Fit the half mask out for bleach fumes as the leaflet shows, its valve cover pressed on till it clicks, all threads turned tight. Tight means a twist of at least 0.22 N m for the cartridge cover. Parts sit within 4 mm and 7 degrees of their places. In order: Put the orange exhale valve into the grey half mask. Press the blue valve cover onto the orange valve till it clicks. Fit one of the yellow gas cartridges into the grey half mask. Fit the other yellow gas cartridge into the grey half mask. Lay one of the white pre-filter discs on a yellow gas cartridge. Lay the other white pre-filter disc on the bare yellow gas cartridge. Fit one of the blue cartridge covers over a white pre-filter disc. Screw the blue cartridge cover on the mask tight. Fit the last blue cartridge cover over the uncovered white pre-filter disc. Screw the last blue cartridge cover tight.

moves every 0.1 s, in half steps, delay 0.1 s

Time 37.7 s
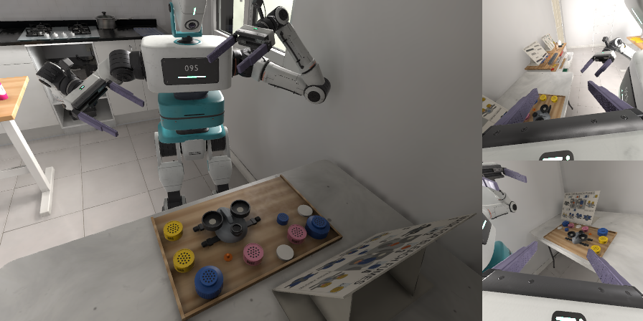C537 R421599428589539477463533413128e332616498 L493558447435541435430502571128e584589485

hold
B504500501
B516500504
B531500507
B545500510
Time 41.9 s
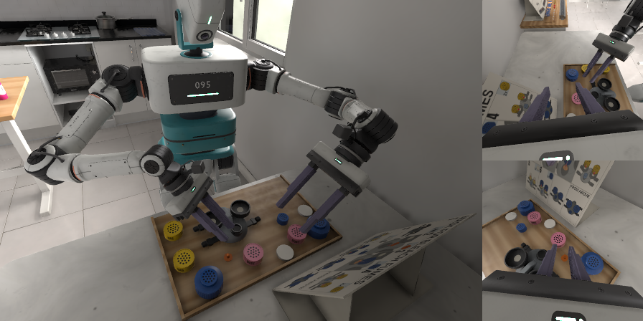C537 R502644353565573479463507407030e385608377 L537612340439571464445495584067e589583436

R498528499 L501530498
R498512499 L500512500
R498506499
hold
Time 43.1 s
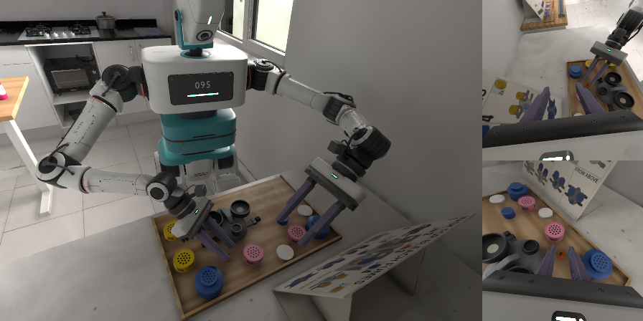C537 R505662351567570476466500406030e386617382 L538620339439569462448500585067e590587437

R500506500
hold
hold
R500498500500500500476
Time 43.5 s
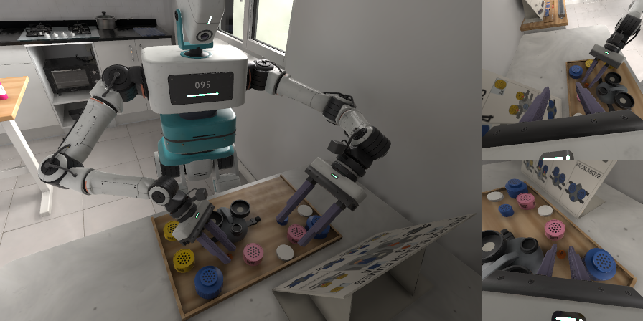C537 R505664351567570476466500406030e386618383 L538620339439569462448500585067e590587437

hold
hold
hold
hold
hold
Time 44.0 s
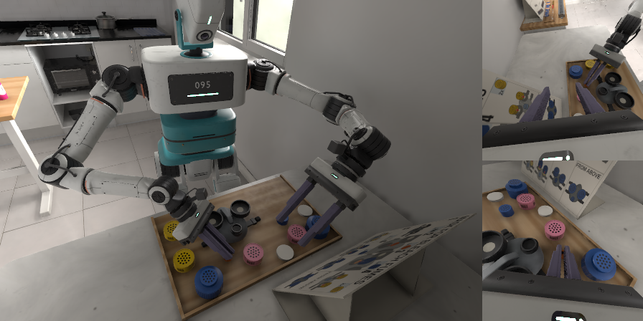C537 R505664351567570476466500406007e386618383 L538620339439569462448500585067e590587437

R500498500
R500488500
R502472505
R507450522500498500500
R513436540500494500500e507478483
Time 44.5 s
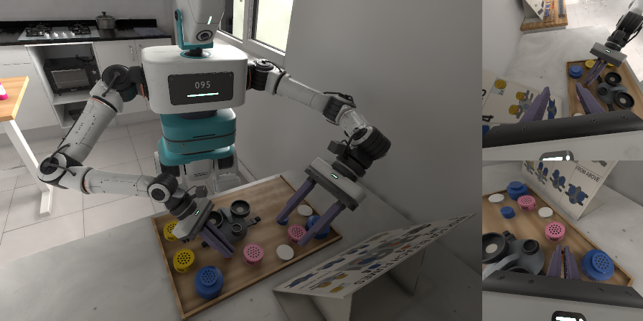C537 R505661351567570476466500406007e386617382 L538620339439569462448500585067e590587437

R520438562500488500500
R524452575500486500500
R520474562502490501500
R514496539502494501500
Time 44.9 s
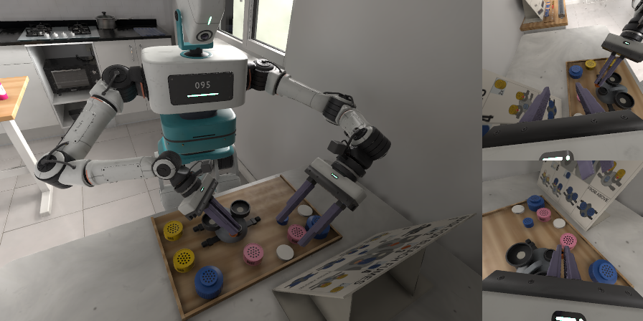C537 R509648364569570480473500404007e388614379 L538620339439569462448500585067e590587437

R506510519
R502514505
R500512500
hold
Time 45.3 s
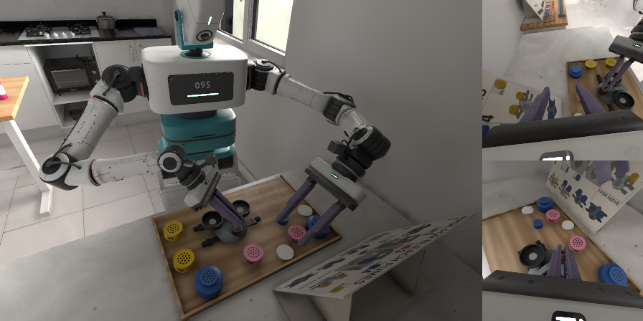C537 R511649369569570483475500403007e390615379 L538620339439569462448500585067e590587437

hold
hold
R500510500
R500518500
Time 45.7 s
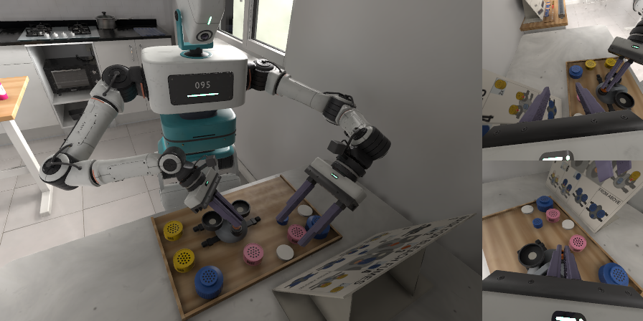C537 R511650369569570483475500403007e390615379 L538620339439569462448500585067e590587437

R502520501
R500518500
R500512500
R500504500
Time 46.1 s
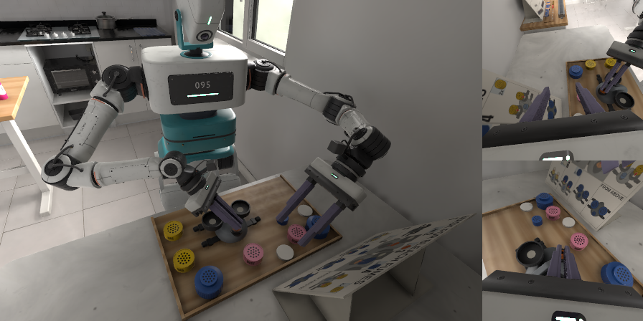C537 R511654369569570483475500403007e390617381 L538620339439569462448500585067e590587437

L500500500
hold
R500504500500500500540
R500504500500500500540
R500504500500500500540
R500504500500500500540
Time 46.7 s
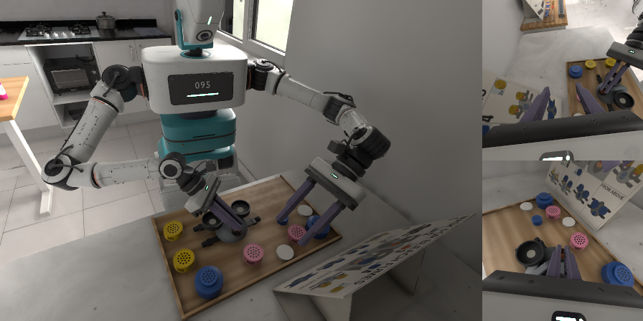C537 R511655369569570483475500403019e389617381 L538620339439569462448500585067e590587437

R500500500500500500523
hold
R500496500 L502500501
R502486501 L510500503500498500500
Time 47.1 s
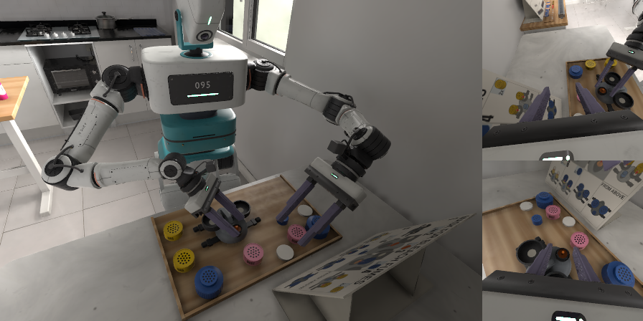C537 R511655369569570483475500403053e389617381 L538620339439569462448500585067e590587437

R505472503500496500500 L521500507500496500500
R526464511500488500500 L539500511500492500500
R545464521500478500500 L559500517500488500500
R563482530500470500500 L577500522500484500500
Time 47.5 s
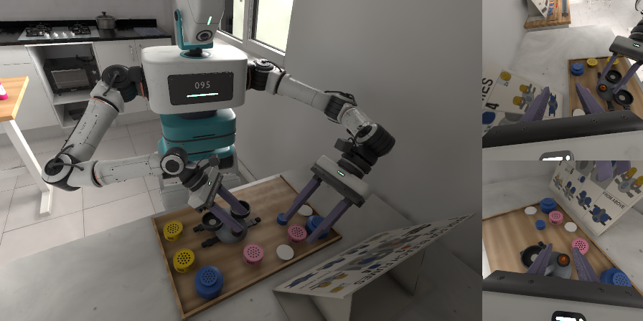C537 R514648371570570487482500402053e392615379 L544619341441569459444500583067e592587440

R572502535500464500500 L584500525500482500500
R574510536500462500500e567488483 L578500523500484500500
R574510536499462497500 L566500521500486500500
R574510536499462497500 L547500513500490500500
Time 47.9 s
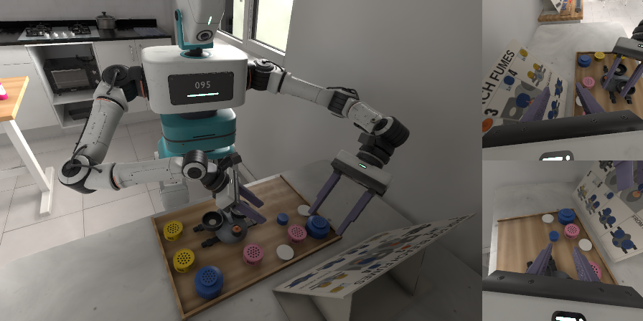C537 R530648378571570506509500400053e406613374 L561619346446569452434500575067e597587451

R570512534501464498500 L529500508500494500500
R560514529500470500500
R544518523498476499500 L504500502
R525520513498486499500 L500500500
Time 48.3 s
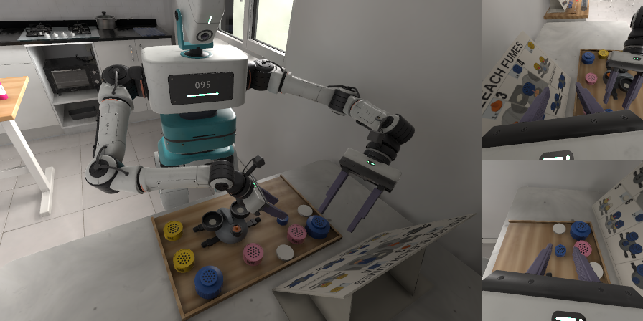C537 R544651385568569525534500406053e422612374 L567620348448569450431500572067e599587455

R507522504
hold
R498504499
hold
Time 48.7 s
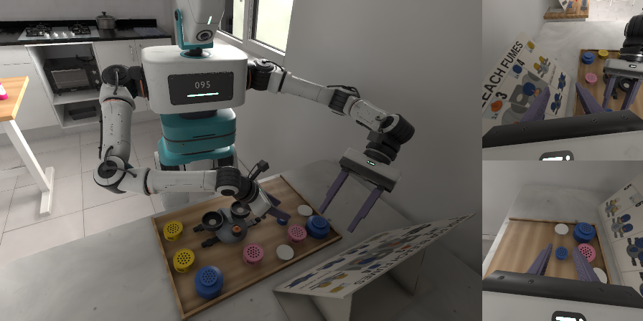C537 R546655386567569527537500407053e427613376 L567620348448569450431500572067e599587455

hold
R504508500
R508518502
R512532506
R514540507
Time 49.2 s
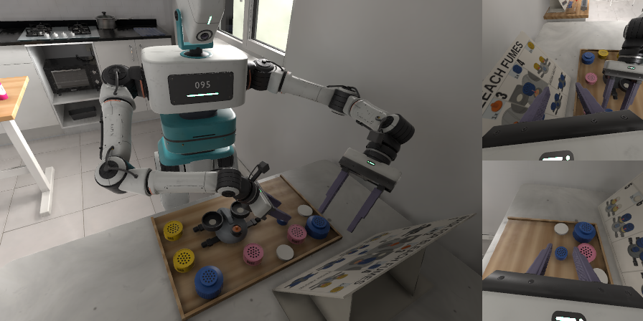C537 R547657387567569527537500407053e427614376 L567620348448569450431500572067e599587455

R513536505
R508526502
hold
hold
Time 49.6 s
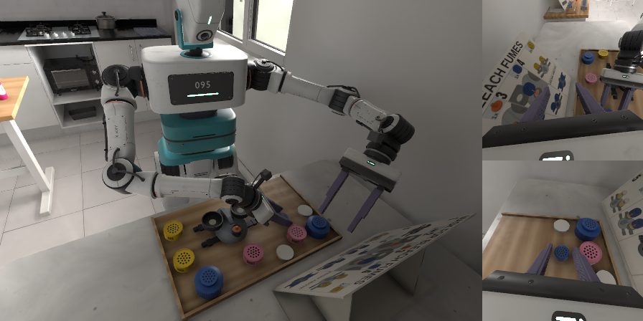C537 R550664388567569527537500407053e430617379 L567620348448569450431500572067e599587455

R500500500
hold
R500500500500500500460
R500500500500500500460
R500500500500500500460
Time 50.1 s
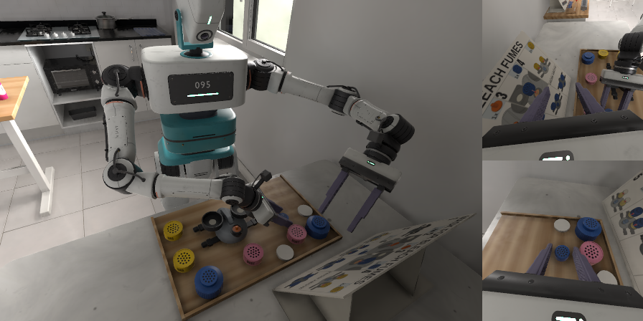C537 R550665388567569527537500407053e430617379 L567620348448569450431500572067e599587455

R500500500500500500460
R500500500500500500490
R500500500500500500490
R500498500500500500490
R498488499
R493476496500504500500
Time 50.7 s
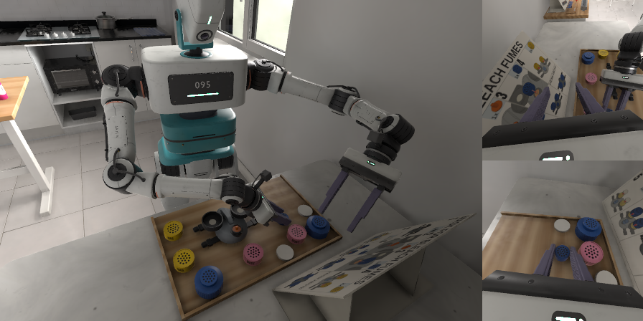C537 R550664388567569527537500407037e430617379 L567620348448569450431500572067e599587455

R477468488500514500500
R457464478500524500500
R441466470501532498500
R433470465501536498500
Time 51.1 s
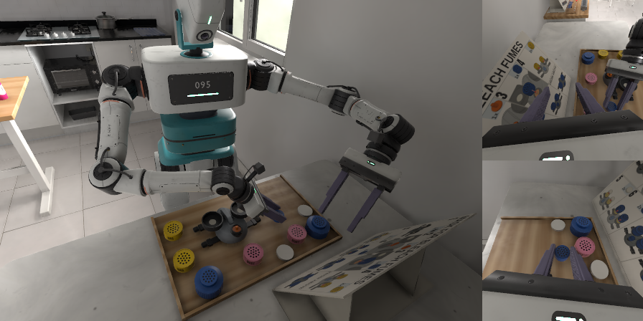C537 R543657384570569517524499403037e423615376 L567620348448569450431500572067e599587455

R428474465502538501500
R428474465502540501500
R428474465502540501500
R426474464500538500500
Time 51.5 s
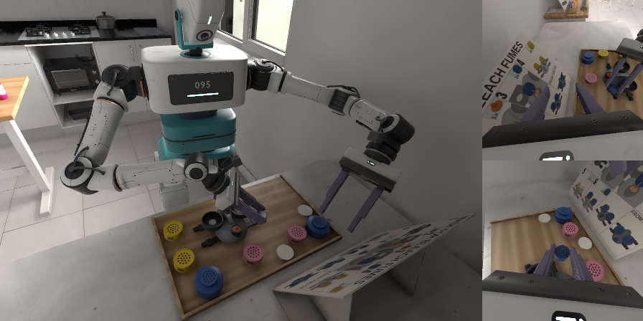C537 R527651376573569496495500400037e406615376 L567620348448569450431500572067e599587455

R430476466500536500500
R438480468502534501500
R457494478502524501500
R477508488499514502500
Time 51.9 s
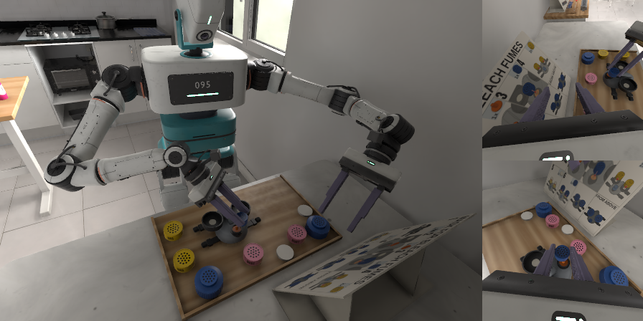C537 R513646369569569478469500405037e393615378 L567620348448569450431500572067e599587455

R491516495
R496516498
R498512499
R500508500
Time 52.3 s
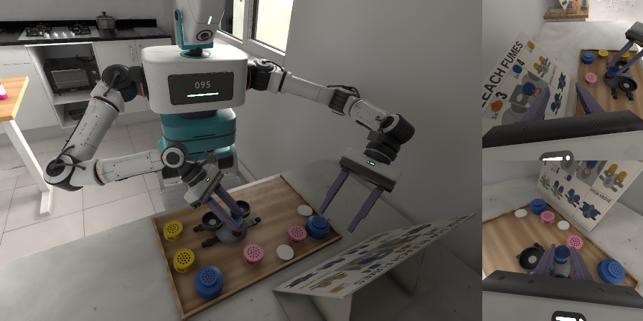C537 R511649368568569475465500406037e391617380 L567620348448569450431500572067e599587455

hold
hold
hold
R505508498506500514500
R511518497511500526500
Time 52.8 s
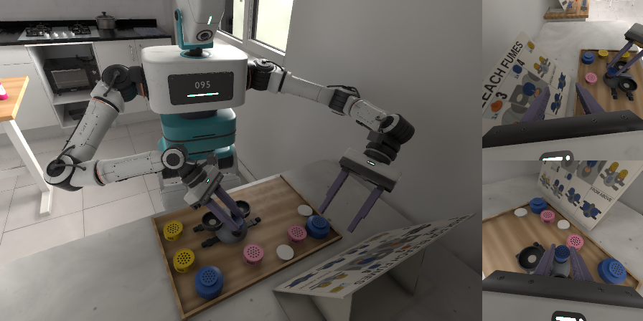C537 R511650368568569475465500406037e391617380 L567620348448569450431500572067e599587455

R510518498509500522500
R502512501504500513500
R492506503
R489504503500500500500
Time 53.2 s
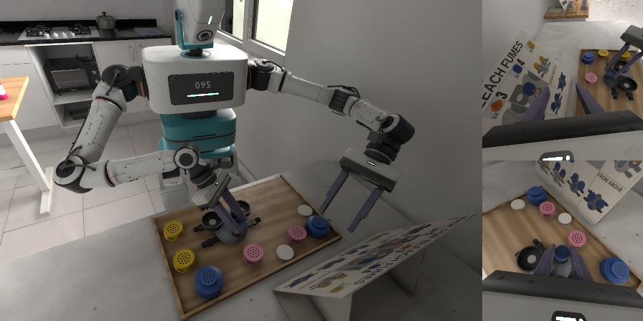C537 R512653368556580479465500406037e401614376 L567620348448569450431500572067e599587455

R492504503497500489500
R495502502492500480500
R496504503491500478500
R497504501493500483500
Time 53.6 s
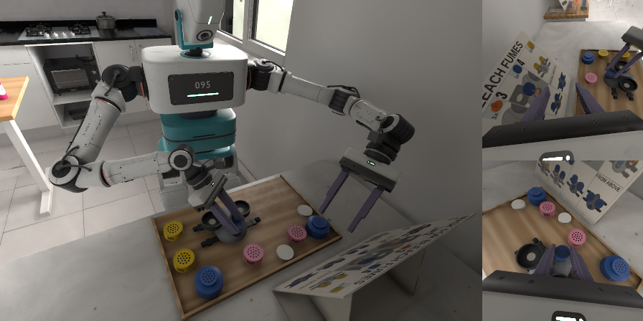C537 R510654368562575477465500406037e395617379 L567620348448569450431500572067e599587455

R499502502498500490500
R500502500499500497500
hold
hold
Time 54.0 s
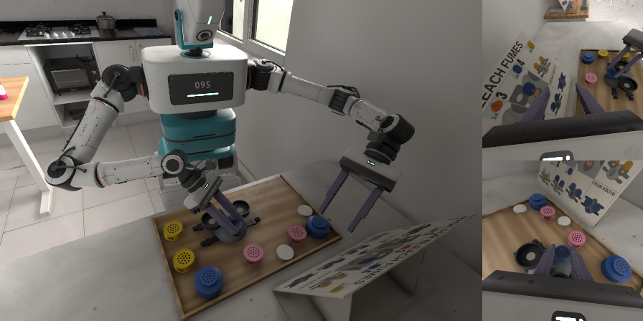C537 R510654369568569475465500406037e390619382 L567620348448569450431500572067e599587455

R500510500
R500518500
R497526501
R497534501
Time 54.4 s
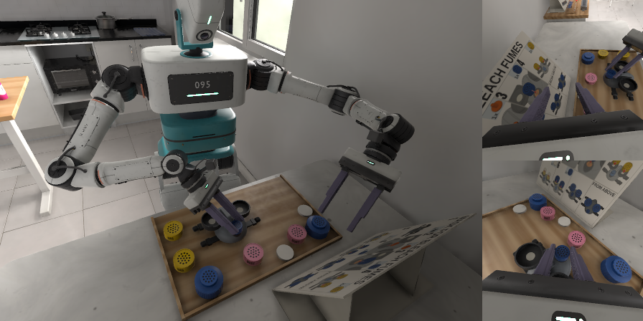C537 R510654368568568474465499406037e390619382 L567619348448569450431500572067e599587455

R500536500
R497538501e503502499
hold
hold
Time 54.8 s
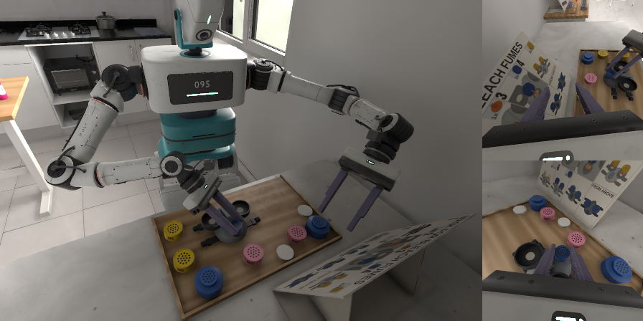C537 R510655368570566474466499406037e389620383 L567619348448569450431500572067e599587455

R497528501
R497518501
R499508502
R499498502
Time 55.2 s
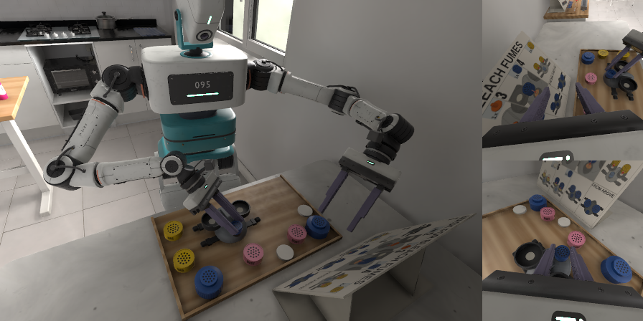C537 R510655368569567474465499406037e389619382 L567620348448569450431500572067e599587455

R500494500
R500490500
R500492500
hold
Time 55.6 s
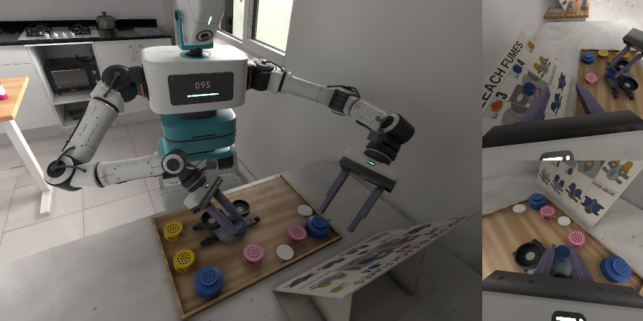C537 R510654368568569475465500406037e390618381 L567620348448569450431500572067e599587455

R500498500
hold
R500498500
hold
R500500500
R500504500
R500508500
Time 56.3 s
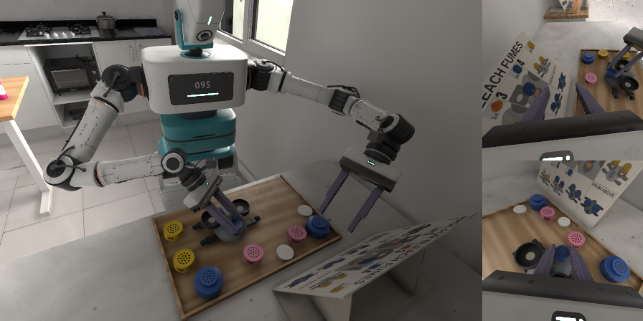C537 R510653368568569475465500406037e390618381 L567620348448569450431500572067e599587455

R499510502
R499510502
R500506500
hold
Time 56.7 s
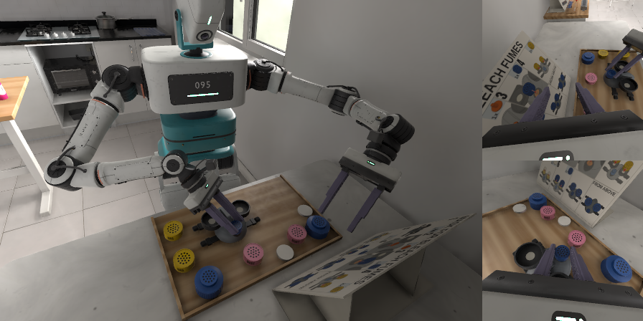C537 R510655369568569475465500406037e390619382 L567619348448569450431500572067e599587455

hold
R500506500502500501510
R500506500502500501509
hold
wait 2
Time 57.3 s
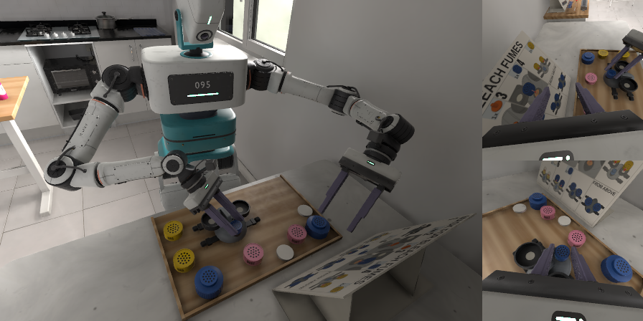C537 R510655369568569475465500406047e390619382 L567620348448569450431500572067e599587455

R500500500
R498492499
R498478499
R481466502
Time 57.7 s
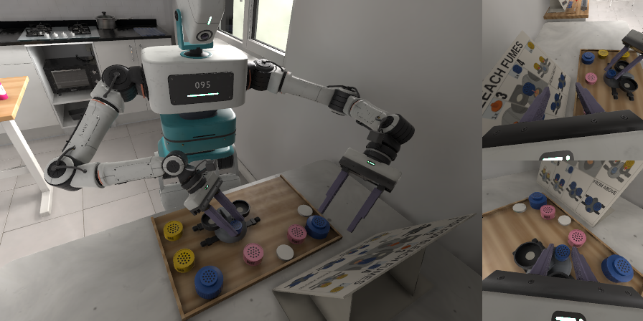C537 R510655369568569475466500406046e390619382 L567620348448569450431500572067e599587455

R453460503501498503500
R424470503501496503500
R403492504501494503500
R393508506503492504500e390444542
